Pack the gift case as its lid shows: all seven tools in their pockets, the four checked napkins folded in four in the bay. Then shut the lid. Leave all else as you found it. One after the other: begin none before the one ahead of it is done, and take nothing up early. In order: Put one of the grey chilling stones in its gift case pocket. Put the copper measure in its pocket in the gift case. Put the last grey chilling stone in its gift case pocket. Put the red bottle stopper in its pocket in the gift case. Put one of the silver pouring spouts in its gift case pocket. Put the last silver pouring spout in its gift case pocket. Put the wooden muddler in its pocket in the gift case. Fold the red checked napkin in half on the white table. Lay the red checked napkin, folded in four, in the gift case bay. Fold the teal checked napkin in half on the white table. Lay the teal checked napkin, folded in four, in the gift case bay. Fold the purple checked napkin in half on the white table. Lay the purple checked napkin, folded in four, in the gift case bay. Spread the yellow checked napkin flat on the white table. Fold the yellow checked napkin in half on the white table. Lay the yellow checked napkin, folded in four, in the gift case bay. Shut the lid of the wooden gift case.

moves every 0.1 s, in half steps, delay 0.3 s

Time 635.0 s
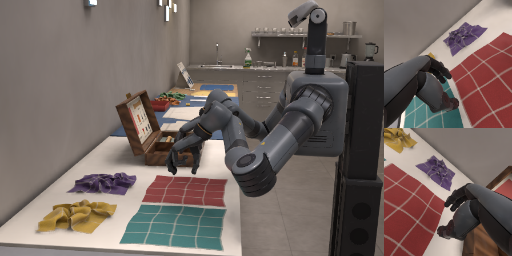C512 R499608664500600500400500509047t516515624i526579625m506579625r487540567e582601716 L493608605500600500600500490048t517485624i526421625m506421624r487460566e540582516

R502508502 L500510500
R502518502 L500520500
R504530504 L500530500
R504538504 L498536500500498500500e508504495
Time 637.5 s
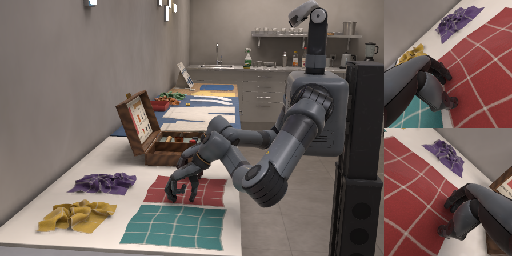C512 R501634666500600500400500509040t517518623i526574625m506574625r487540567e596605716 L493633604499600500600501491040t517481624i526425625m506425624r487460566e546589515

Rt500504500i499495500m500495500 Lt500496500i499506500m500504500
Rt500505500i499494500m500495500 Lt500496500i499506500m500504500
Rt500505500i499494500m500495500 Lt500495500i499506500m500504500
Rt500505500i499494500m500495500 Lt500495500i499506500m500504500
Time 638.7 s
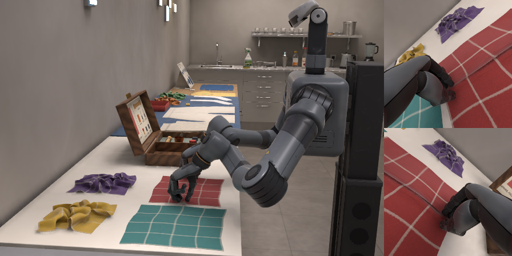C512 R501634666500600500400500509010t516529624i524555626m506557625r487540567e596605716 L493633605499600500600501491009t517467624i524444625m506440625r487460566e546589515

Rt501508498i500497499m500496498 Lt500498499i500503499m500507499
Rt502518494i499491496m500492495r500500497 Lm500507499
Rt504527490i499486494m500488493 Lt501495499i500503499m500504499
Rt504528489i499485494m500487493r500500497 Lt502485496i499507497m500504497r500500499
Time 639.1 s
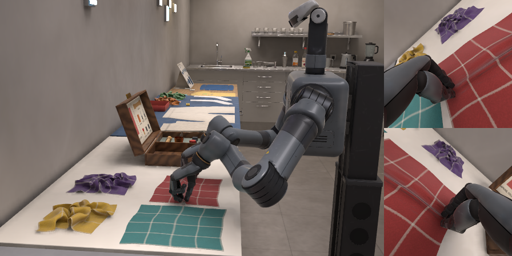C512 R501634666500600500400500509002t516532624i524550625m506552626r487540567e596605716 L493632605499600500600501491002t516465625i524448625m506445625r487460566e546589515

Rr500500497 Lt503475491i499512495m500508494r500500497
Rr500500497 Lt504468487i499516493m500512492
Ri499485493r500500497 Lr500500497
Rt504528488r500500497 Lm500510494r500500497
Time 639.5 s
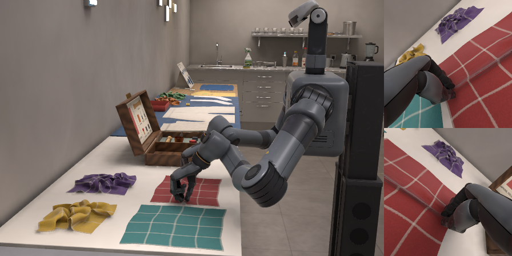C512 R501633666500600500400500509000t516535624i524550625m506551625r487540564e596605716 L493632605499600500600501491000t516466625i524450625m506449625r487460566e546589515

hold
Rm500487492r500501497 Lr500500497
L500506498
R500496502 L498496498r500499497
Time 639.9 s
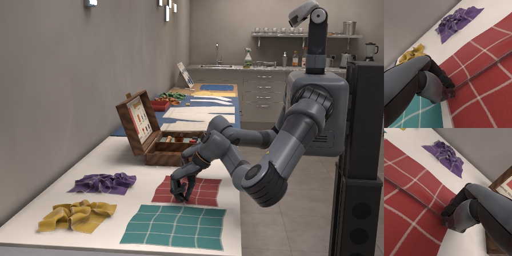C512 R501633666500600500400500509000t516535624i524550625m506551625r487540560e596605716 L493632605499600500600501491000t516465624i524449625m506450623r487460562e546589515

R498482502r500501499 L498482498e492488497
R494464503m500487493 L496466498r500499498
R494452501r500501499 L494452499r500499499
R494448501r500501499 L494448501r500499499
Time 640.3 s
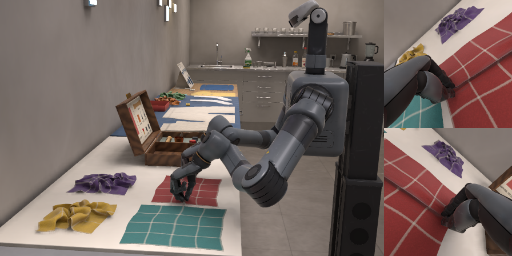C512 R501633666500600500400500509000t516535624i524550625m506551625r487541557e596605716 L493632604500600500600500491000t517464624i524449625m506450623r487459559e546589515

R492446501e469488507 L490446501r500499499
R486448503 L484448502
R482450504 L482450502
R480452502 L480452502
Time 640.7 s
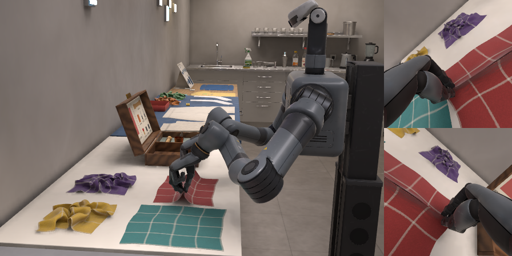C512 R500624666500600500400500509000t516535624i524550625m506551625r486542556e592604716 L492623604500600500600500491000t517464624i524449625m506450623r487458557e543586515

R480452502 L480452502
R480452502 L478452500e476478506
R478452504 L478452500
R478452504 L478454502
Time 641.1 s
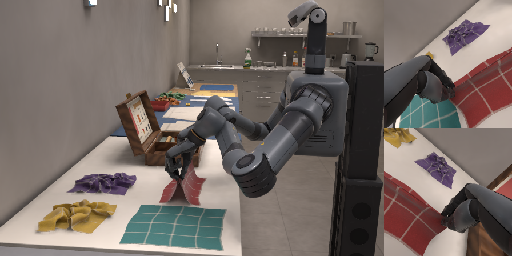C512 R496613666500600500400500509000t516535624i524550625m506551625r486543556e584602716 L488612605500600500600500491000t517464624i524449625m506450623r486457556e539583516

R476454504 L476454502
R470460503 L470458501
R464464503 L462464504
R456472504 L456474504
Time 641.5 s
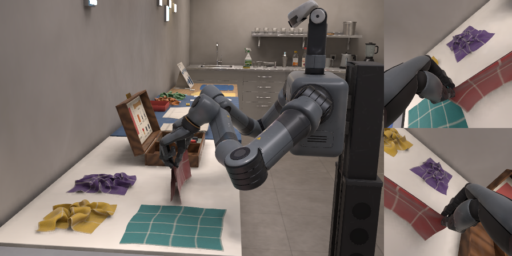C512 R491603667500600500400500509000t516535624i524550625m506551625r486543556e576599715 L483602605500600500600500491000t517464624i524449625m506450623r486457556e534579518

R452482505500498500500 L452482505
R454488504 L452486505
R458490504 L458488504
R468492503 L468492503
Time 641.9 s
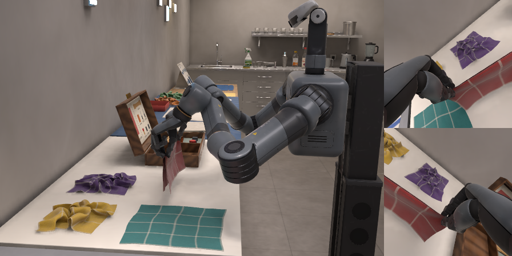C512 R482595667500600500400500509000t516535624i524550625m506551625r486543556e565594713 L474593606501600500600499491000t517464624i524449625m506450623r486457556e529575523

R478494502 L478494502
R488496501 L488498499
hold
hold
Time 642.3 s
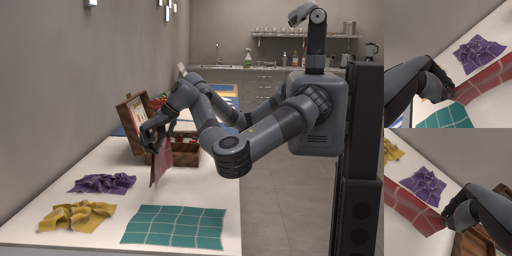C512 R475593668501600500400501509000t516535624i524550625m506551625r486543556e560592712 L467591607501600500600499491000t517464624i524449625m506450623r486457556e526574525

hold
hold
hold
hold
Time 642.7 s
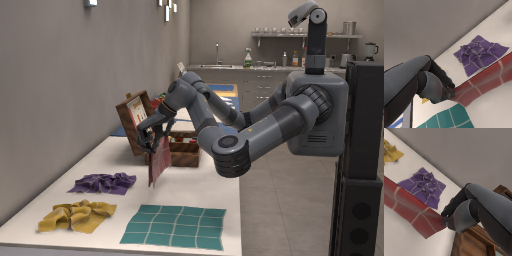C512 R473592668500600500400500509000t516535624i524550625m506551625r486543556e559592711 L465591607500600500600500491000t517464624i524449625m506450623r486457556e526573525

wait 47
R504510500 L504510500
R510520499 L510520499
R520530498 L520530498
R526534497 L528534497e516510482
R532536497 L532534497
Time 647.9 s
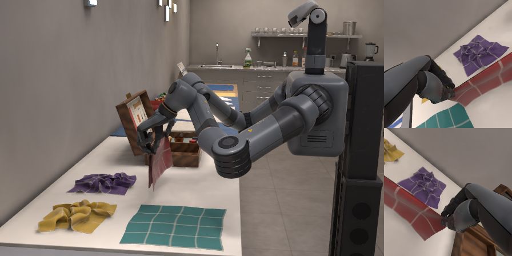C512 R474594668500600500400500509000t516535624i524550625m506550625r486543556e560592711 L466593607500600500600500491000t517464624i524449625m506450623r486457556e526574525

R534534499 L534534497
R534532499e537512512 L534534497
R534532497 L534534497
R534534497 L534534495
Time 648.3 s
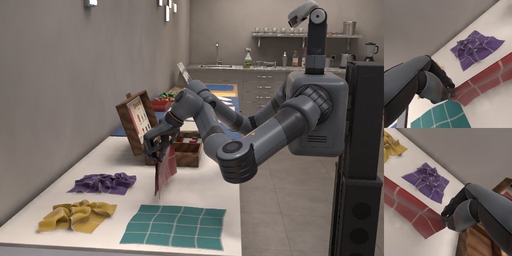C512 R481602668500600500400500509000t516535624i524550625m506550625r486543556e568597713 L472601606500600500600500491000t517464624i524449625m506450623r486457556e530577522

R534534497 L536534495
R534532497 L536532497
R534532499 L534532497
R534534499 L534532497
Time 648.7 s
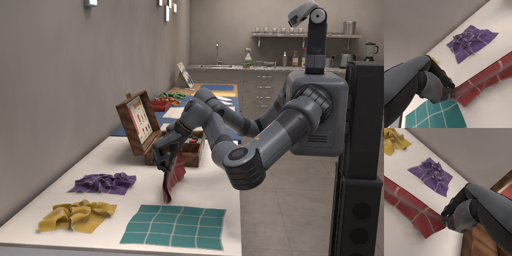C512 R487608667500600500400500509000t516535624i524550625m506550625r486543556e574599715 L479607606500600500600500491000t517464624i524449625m506450623r486457556e534580520

R534534497 L534532497
R534532497 L534534497
R534532497 L534534495
R534534497 L534534495
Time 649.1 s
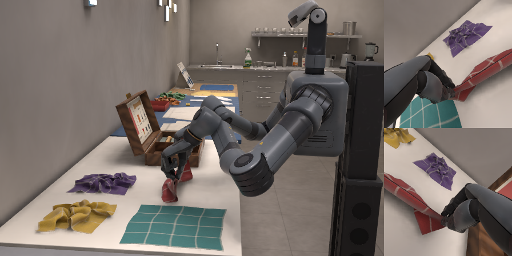C512 R495616666500600500400500509000t516535624i524550625m506550625r486543556e585602716 L487615605500600500600500491000t517464624i524449625m506450623r486457556e540584517

R534534497 L536532497
R534532499 L536532497
R534530499 L534530497e517504488
R534528497 L532528497
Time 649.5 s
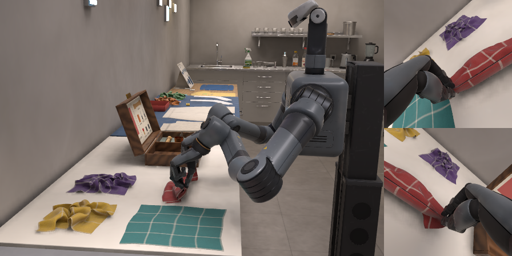C512 R503624665500600500400500509000t516535624i524550625m506550625r486543556e594604717 L494622604500600500600500491000t517464624i524449625m506450623r486457556e544586514

R530524497 L530524495
R524518498500502500500 L526518495
R518512498 L518512498
R510506501 L510506499
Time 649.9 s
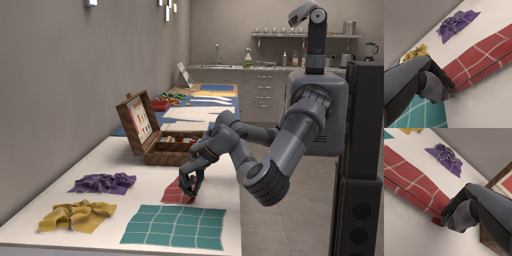C512 R509629665500600500400500508000t516535624i524550625m506550625r486543556e600604717 L501628604500600500600500491000t517464624i524449625m506450623r486457556e547587513

R502502502
hold
hold
R496488500 L494490499
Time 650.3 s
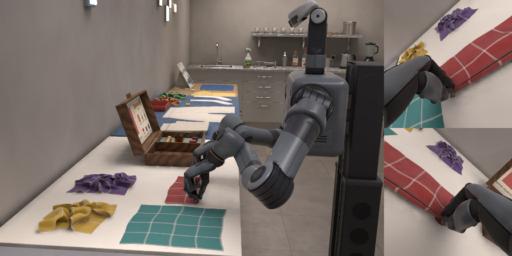C512 R512631665500600500400500509000t516535624i524550625m506550625r486543556e605604717 L504630603500600500600500491000t517464624i524449625m506450623r486457556e550589512

R490476501e480496506 L488476499
R482464502 L482464502
R474458505 L476458502
R470456505 L470456503
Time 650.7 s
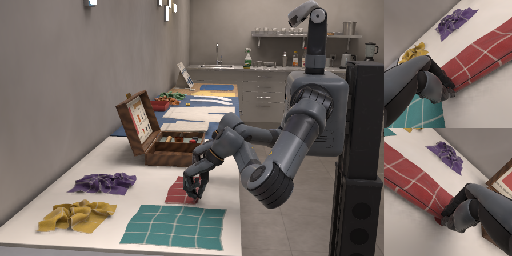C512 R511629665500600500400500509000t516535624i524550625m506550625r486543556e603604718 L503627603500600500600500491000t517464624i524449625m506450623r486457556e549588512

R468458503 L466458503
R470462503 L468462501
R472466503 L472466501
R478474502 L478474502
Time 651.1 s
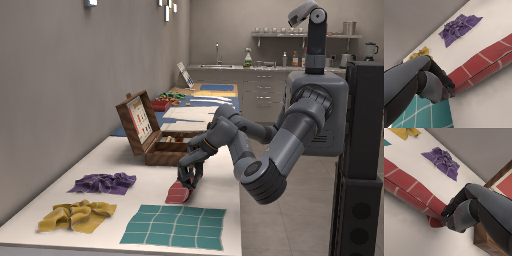C512 R505620665500600500400500509000t516535624i524550625m506550625r486543556e594603717 L497618604500600500600500491000t517464624i524449625m506450623r486457556e544586514

R484480504 L484480502
R492490503 L492490501e492490499
hold
hold
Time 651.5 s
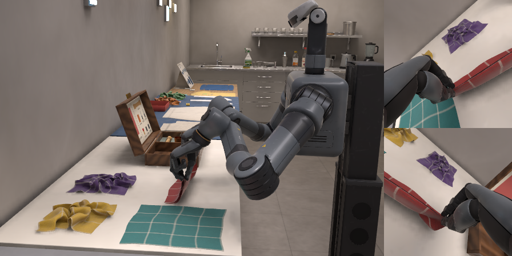C512 R500614666500600500400500509000t516535624i524550625m506550625r486543556e588603717 L492613604500600500600500491000t517464624i524449625m506450623r486457556e541584515

hold
B499500500
B490500500
B476500500
B463500499
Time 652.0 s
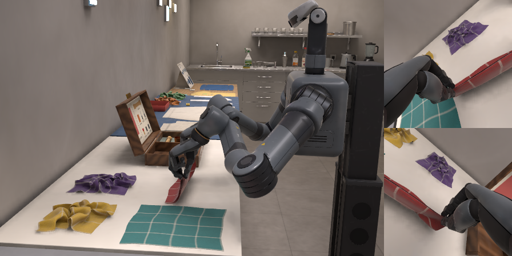C512 R500614666500600500400500509000t516535624i524550625m506550625r486543556e587602717 L492612605500600500600500491000t517464624i524449625m506450623r486457556e540583515

R512492499 B460500499
B467500499
B483500500
hold
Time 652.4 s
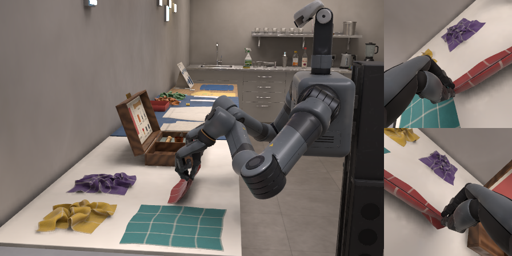C512 R510614664501600500400501509000t516535624i524550625m506550625r486543556e600602715 L502613603500600500600500491000t517464624i524449625m506450623r486457556e553583514

hold
hold
hold
hold
